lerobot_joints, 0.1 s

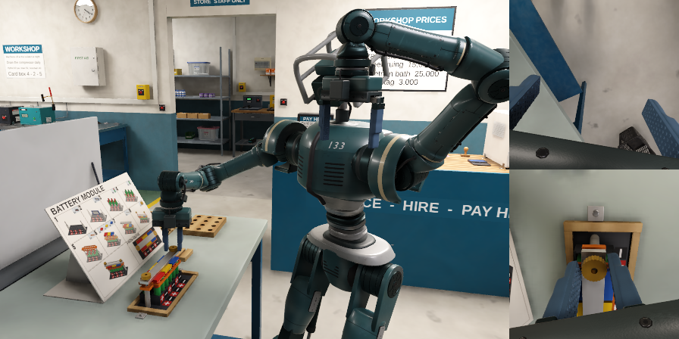R joints 48 47 -46 101 -116 104 167, 464 -272 103, 1 0 -100, -79 61 -1, 30. L joints -8 138 43 99 -36 103 -141, 330 255 494, 0 0 -100, 0 100 0, 110. Torso joints 456. Base. Camera 953 729 610, -61 -76 -23, -78 63 1
{"right_j1.pos": 48.4, "right_j2.pos": 46.9, "right_j3.pos": -46.2, "right_j4.pos": 100.8, "right_j5.pos": -115.8, "right_j6.pos": 104.0, "right_j7.pos": 167.5, "right_grip.pos": 27, "left_j1.pos": -8.1, "left_j2.pos": 138.0, "left_j3.pos": 43.5, "left_j4.pos": 99.1, "left_j5.pos": -36.5, "left_j6.pos": 103.5, "left_j7.pos": -141.1, "left_grip.pos": 100, "t1.pos": 456.2, "forward.pos": 0.0, "left.pos": 0.0, "turn_left.pos": 0.0}

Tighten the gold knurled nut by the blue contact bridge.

{"right_j1.pos": 48.5, "right_j2.pos": 46.9, "right_j3.pos": -46.2, "right_j4.pos": 100.8, "right_j5.pos": -115.8, "right_j6.pos": 104.0, "right_j7.pos": 167.4, "right_grip.pos": 36, "left_j1.pos": -8.1, "left_j2.pos": 138.0, "left_j3.pos": 43.5, "left_j4.pos": 99.1, "left_j5.pos": -36.5, "left_j6.pos": 103.5, "left_j7.pos": -141.1, "left_grip.pos": 100, "t1.pos": 456.2, "forward.pos": -0.2, "left.pos": -0.1, "turn_left.pos": 0.0}
